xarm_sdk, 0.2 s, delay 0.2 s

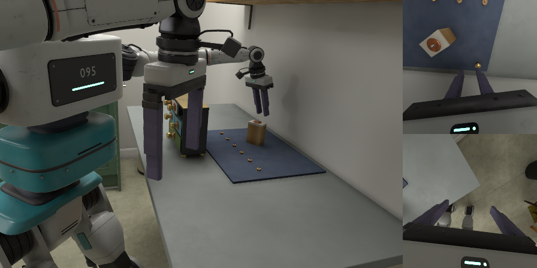R 429 -96 261, 0 0 -100, 0 -100 0, 128. L 394 779 113, 21 18 -96, -81 59 -6, 37. Base. Camera 664 -539 497, -36 86 -36, 91 41 6
right.set_servo_cartesian([429.2, -96.3, 261.3, -179.9, -0.1, 0.0])
right.set_gripper_position(850)
left.set_servo_cartesian([394.0, 779.1, 113.3, -176.2, 15.7, -125.1])
left.set_gripper_position(245)
base.move(0.0, 0.0, 0.0)

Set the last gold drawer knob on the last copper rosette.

right.set_servo_cartesian([429.4, -96.1, 261.2, -179.9, -0.1, 0.0])
left.set_servo_cartesian([391.0, 819.9, 63.0, -179.7, 22.5, -137.4])
base.move(-0.1, 0.0, 0.0)
